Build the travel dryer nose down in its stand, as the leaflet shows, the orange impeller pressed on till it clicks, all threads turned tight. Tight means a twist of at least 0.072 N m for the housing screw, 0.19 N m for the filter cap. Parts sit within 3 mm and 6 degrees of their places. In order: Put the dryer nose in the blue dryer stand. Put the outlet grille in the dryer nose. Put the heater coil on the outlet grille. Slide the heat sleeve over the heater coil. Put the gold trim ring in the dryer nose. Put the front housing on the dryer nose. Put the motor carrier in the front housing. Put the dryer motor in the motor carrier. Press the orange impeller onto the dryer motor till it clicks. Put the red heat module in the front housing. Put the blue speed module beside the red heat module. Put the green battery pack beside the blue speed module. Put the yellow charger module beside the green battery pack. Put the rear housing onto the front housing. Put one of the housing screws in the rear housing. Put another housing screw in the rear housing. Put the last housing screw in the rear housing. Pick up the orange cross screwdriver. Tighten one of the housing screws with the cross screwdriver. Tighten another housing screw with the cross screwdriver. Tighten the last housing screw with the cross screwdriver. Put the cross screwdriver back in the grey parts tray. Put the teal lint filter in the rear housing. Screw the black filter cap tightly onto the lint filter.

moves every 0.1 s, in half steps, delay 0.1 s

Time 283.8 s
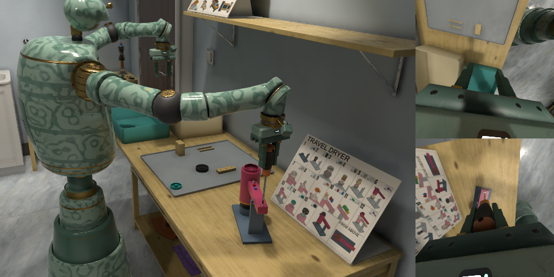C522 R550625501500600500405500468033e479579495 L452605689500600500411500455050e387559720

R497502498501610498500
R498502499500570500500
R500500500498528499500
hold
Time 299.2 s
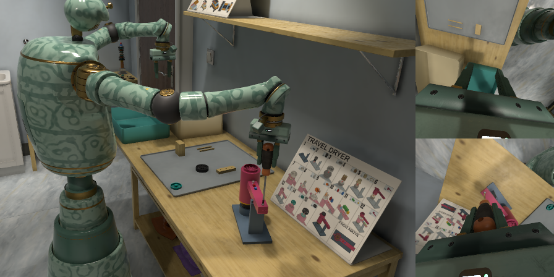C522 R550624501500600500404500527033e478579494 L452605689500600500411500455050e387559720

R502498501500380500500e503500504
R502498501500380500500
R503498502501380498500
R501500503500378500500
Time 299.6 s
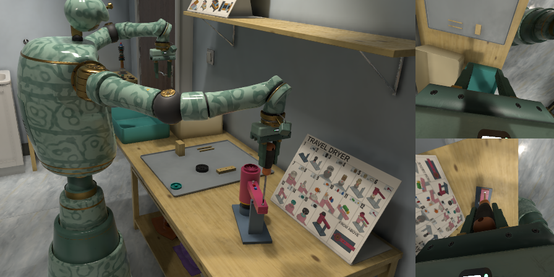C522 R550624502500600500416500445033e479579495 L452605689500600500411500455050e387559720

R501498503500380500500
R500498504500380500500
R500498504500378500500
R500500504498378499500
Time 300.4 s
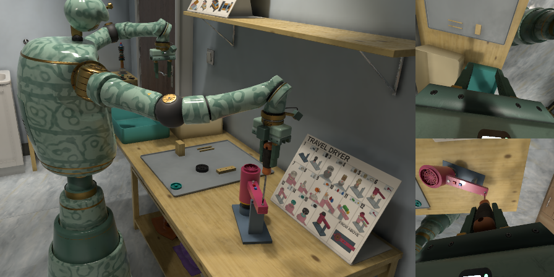C522 R551624503500600500576500435033e480583497 L452605689500600500411500455050e387559720

R495498502500378500500
R495498502500378500500
R496500500500380500500
R494500499501380498500
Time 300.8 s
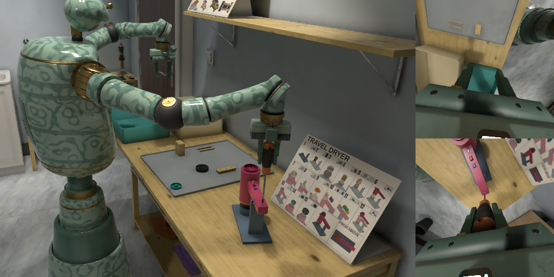C522 R550624504499600500599501517033e480585497 L452605689500600500411500455050e387559720

R495498497501380498500
R495498497500378500500
R497500498500388500500
R498500499498428499500e497500496
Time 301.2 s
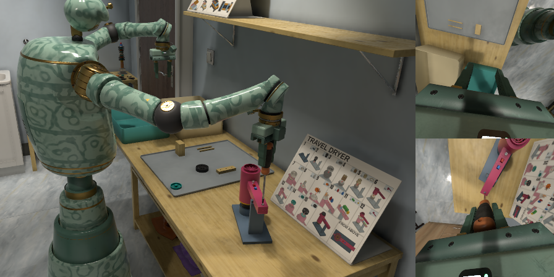C522 R549624503500600500560500580033e479587496 L452605689500600500411500455050e387559720

R498498499498472499500
hold
hold
R500506500500502500500
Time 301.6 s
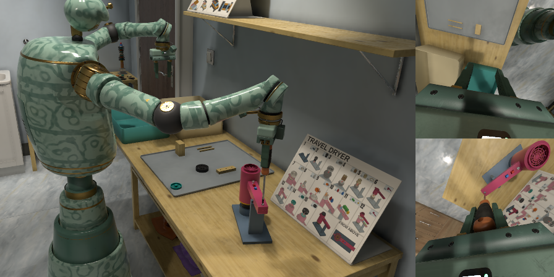C522 R549624503500600499531501595033e479587496 L452605689500600500411500455050e387559720

R500512500500506500500
R498508499500510500500
R498502499500516500500
R500502500502538501500
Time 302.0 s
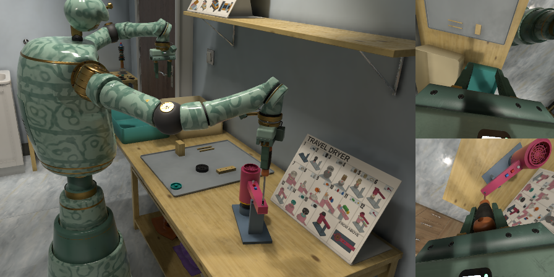C522 R549625503500600499536500593033e479587496 L452605689500600500411500455050e387559720

R502502501502558501500
R501502503500570500500
R501502503500572500500
R501502503500574500500
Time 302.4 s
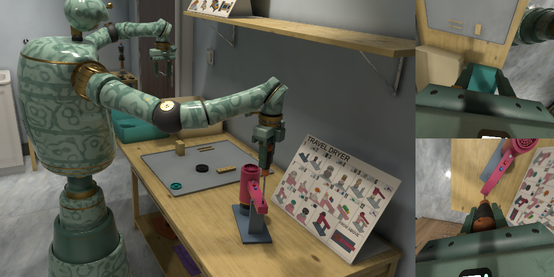C522 R549625503500600500565500576033e479587496 L452605689500600500411500455050e387559720

R502502501500574500500
R502502501502572501500
R502502501502572501500
R502502501500574500500
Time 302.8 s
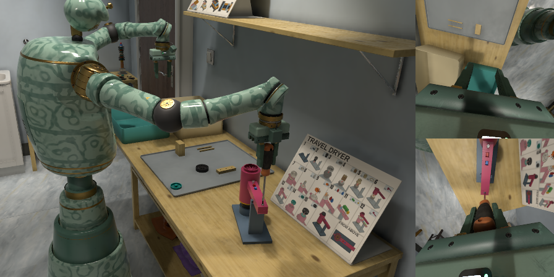C522 R549625503500600500594500533033e479586496 L452605689500600500411500455050e387559720

R502502501500574500500
R503502499502572501500
R503502499502572501500
R503502499500574500500
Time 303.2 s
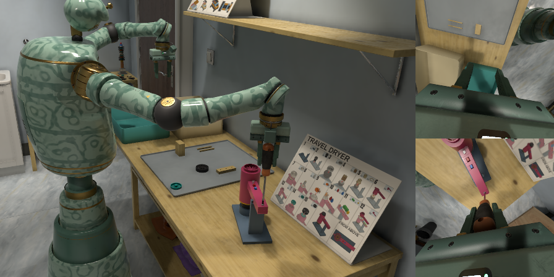C522 R550625503500600500598500481033e480584496 L452605689500600500411500455050e387559720

R502502501500574500500
R501502498500572500500
R501502498500572500500
R501502498502574501500
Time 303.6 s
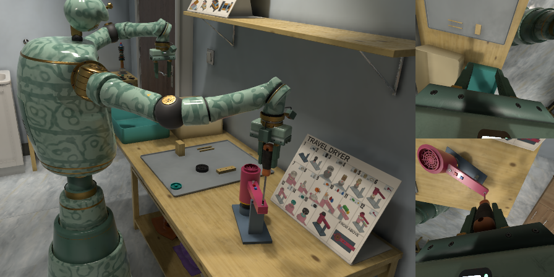C522 R551625503500600500571500430033e480583496 L452605689500600500411500455050e387559720

R501502498502574501500
R501502498500572500500
R499502497500572500500
R499502497500572500500
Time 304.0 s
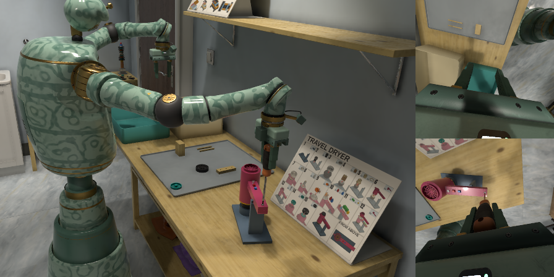C522 R551625503500600500532500405033e480582497 L452605689500600500411500455050e387559720

R499502497500574500500
R499502497500574500500
R499502497500572500500
R499502497500572500500
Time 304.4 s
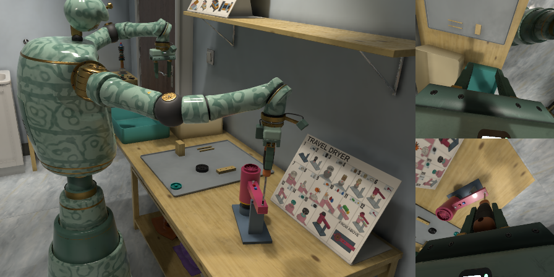C522 R551625502500600500481500402033e480582496 L452605689500600500411500455050e387559720

R497502496501574498500
R497502498501574498500
R497502498500572500500
R498502499500572500500
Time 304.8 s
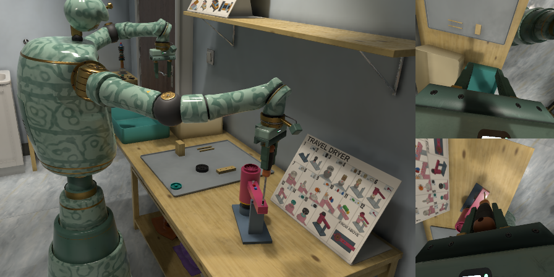C522 R550625502500600500429500429033e479581495 L452605689500600500411500455050e387559720

R498502499500572500500
R498502499500574500500
R498502499500574500500
R498502499501572498500
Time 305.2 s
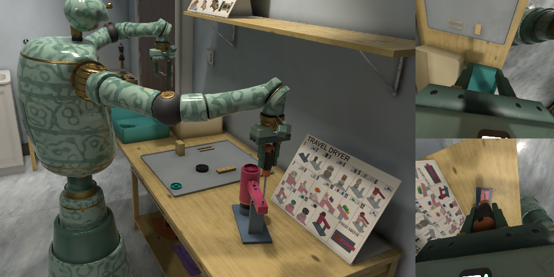C522 R550625501500600500403500474033e479580495 L452605689500600500411500455050e387559720

R497502501501572498500
R497500501501574498500
R497500501500568500500
R500502500500544500500
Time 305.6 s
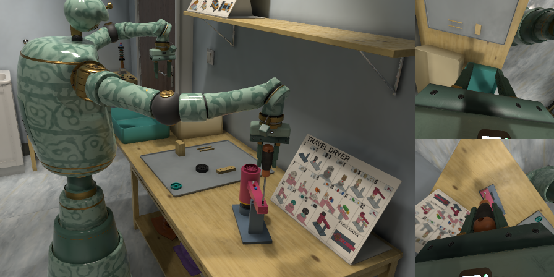C522 R549625501500600500402500519033e478579494 L452605689500600500411500455050e387559720

R500500500500498500500
hold
hold
hold
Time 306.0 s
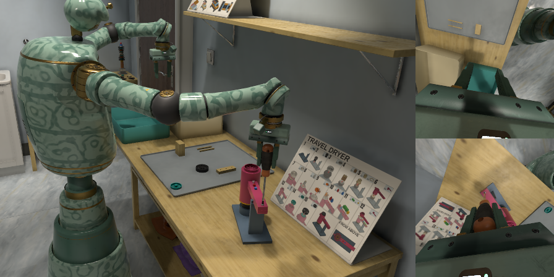C522 R549625502500600500405500530033e478579494 L452605689500600500411500455050e387559720

hold
R498500499500508500500
R498500499500518500500
R497500501500522500500
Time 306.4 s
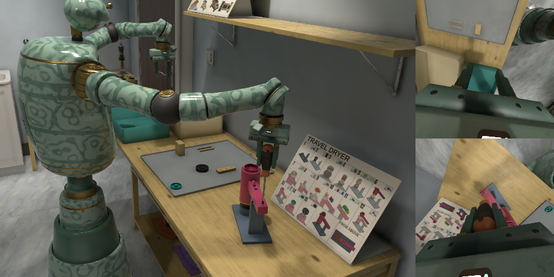C522 R549625502500600500406500533033e478579494 L452605689500600500411500455050e387559720

R499500502500522500500
R500500504498522499500e501486498
R499500502498522499500e498468495
R498500499501516498500
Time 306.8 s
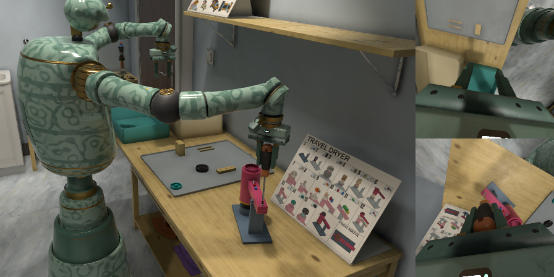C522 R549625502500600499412500547033e478578493 L452605689500600500411500455050e387559720

R499500497
R501500498
hold
R500500500498500499500
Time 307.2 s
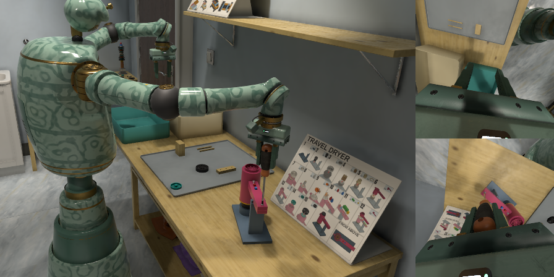C522 R549625502500600500414500551033e478575493 L452605689500600500411500455050e387559720

R500500500498492499500
R501500498500486500500
hold
hold
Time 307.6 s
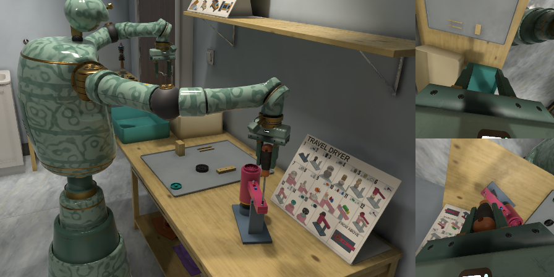C522 R549625502500600500411500546033e478575493 L452605689500600500411500455050e387559720

hold
R500492500
R500482500501492498500
R499480506501450498500
R499486513500406500500
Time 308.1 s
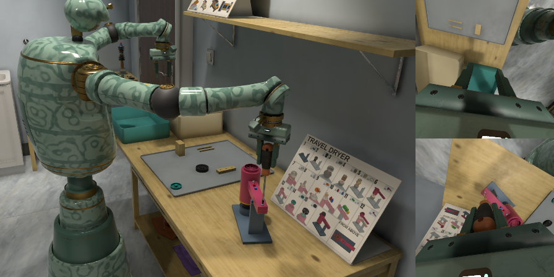C522 R549624502500600500410500544033e478575493 L452605689500600500411500455050e387559720

R499490518498384499500
R500492521500382500500
R500494525500380500500
R498496529500378500500e505502507
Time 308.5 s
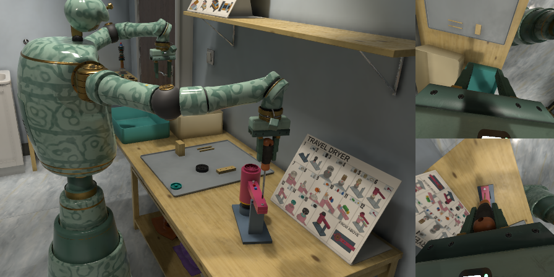C522 R549622505501600500404501471033e478576493 L452605689500600500411500455050e387559720

R497498530500378500500e503502506
R497498530500380500500e505506507
R497500530500380500500e507508508
R497498530500380500500
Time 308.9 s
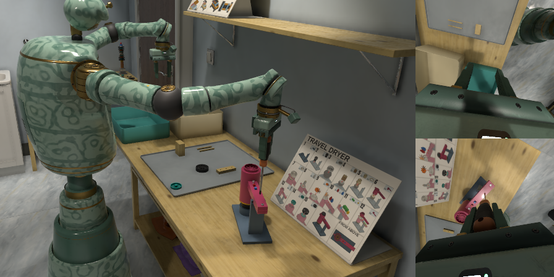C522 R549621511500600500461500408033e479577495 L452605689500600500411500455050e387559720

R494498531500378500500
R491500532498378499500
R491498532500380500500
R492498530500380500500
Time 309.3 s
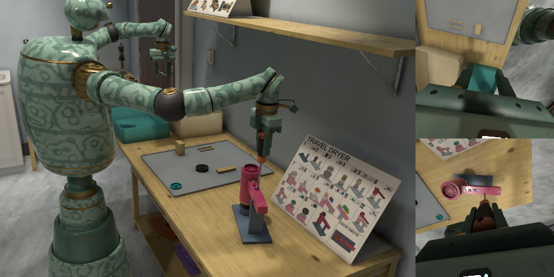C522 R548621518500600500546500411033e480579496 L452605689500600500411500455050e387559720

R491498529500380500500
R489500528500380500500
R489500528500378500500
R489498528500378500500
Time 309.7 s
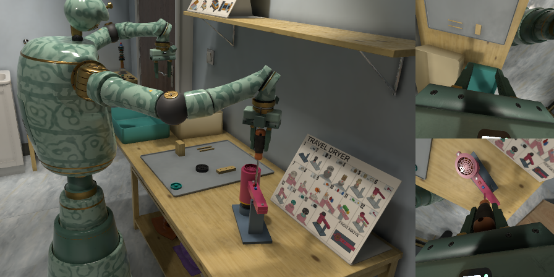C522 R546621525500600500599500489033e481582498 L452605689500600500411500455050e387559720

R490498526500380500500
R491500525500380500500
R491498525500380500500
R490498522500378500500
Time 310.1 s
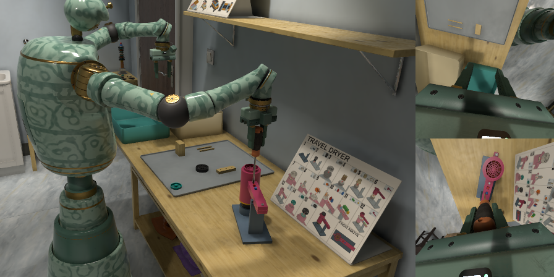C522 R544622530500600500572500569033e482585500 L452605689500600500411500455050e387559720

R491500520500380500500
R493502517500380500500
R496502516500380500500
R498502512500386500500
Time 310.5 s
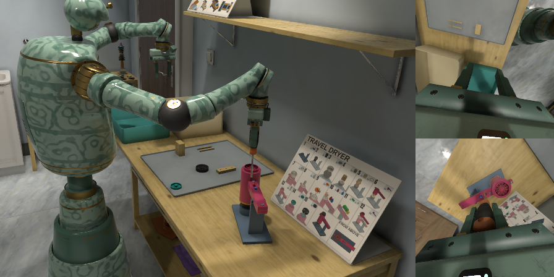C522 R543622534500600499504501600033e482588501 L452605689500600500411500455050e387559720

R498502508500426500500
hold
hold
hold
